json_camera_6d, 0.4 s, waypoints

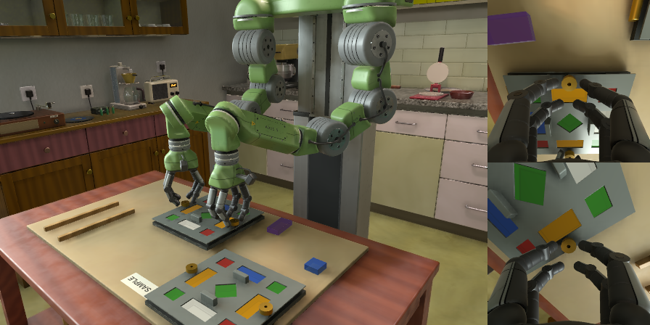R -174 104 1109, 3 95 30, -96 12 -27, 31, tips 19 -24 147, 18 23 147, -18 15 144, -18 -15 144. L -36 142 981, 3 95 30, -69 24 -68, 30, tips 18 24 146, 18 -23 146, -18 -15 143, -18 15 143. Base. Camera 480, -3 -95 -30
{"right": {"position": [-0.174, 0.104, 1.109], "rotation": [0.292, 0.277, -0.915, -0.956, 0.120, -0.269], "gripper": 0.031, "thumb": [0.019, -0.024, 0.147], "index": [0.018, 0.023, 0.147], "middle": [-0.018, 0.015, 0.144], "ring": [-0.018, -0.015, 0.144]}, "left": {"position": [-0.036, 0.142, 0.981], "rotation": [0.724, 0.182, -0.666, -0.689, 0.237, -0.684], "gripper": 0.030, "thumb": [0.018, 0.024, 0.146], "index": [0.018, -0.023, 0.146], "middle": [-0.018, -0.015, 0.143], "ring": [-0.018, 0.015, 0.143]}, "base": [0.000, 0.000, 0.000]}

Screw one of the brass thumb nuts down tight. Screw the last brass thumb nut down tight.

{"right": {"position": [-0.186, 0.108, 1.099], "rotation": [0.951, 0.065, -0.301, -0.307, 0.298, -0.904], "gripper": 0.032, "thumb": [0.019, -0.024, 0.147], "index": [0.018, 0.024, 0.147], "middle": [-0.018, 0.023, 0.147], "ring": [-0.018, -0.023, 0.147]}, "left": {"position": [-0.041, 0.147, 0.966], "rotation": [0.983, -0.083, 0.166, 0.183, 0.290, -0.939], "gripper": 0.032, "thumb": [0.018, 0.024, 0.146], "index": [0.018, -0.024, 0.146], "middle": [-0.018, -0.023, 0.146], "ring": [-0.018, 0.023, 0.146]}, "base": [0.000, 0.000, 0.000]}
